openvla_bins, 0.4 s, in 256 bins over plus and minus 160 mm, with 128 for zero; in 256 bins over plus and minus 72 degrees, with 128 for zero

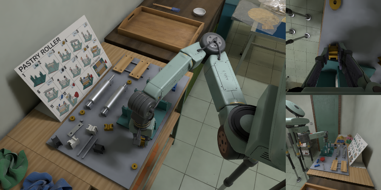R -3 185 888, 0 63 77, -97 -20 16, 23. Camera 845, 0 -63 -77

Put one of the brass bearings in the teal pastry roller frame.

128 96 90 128 127 127 29
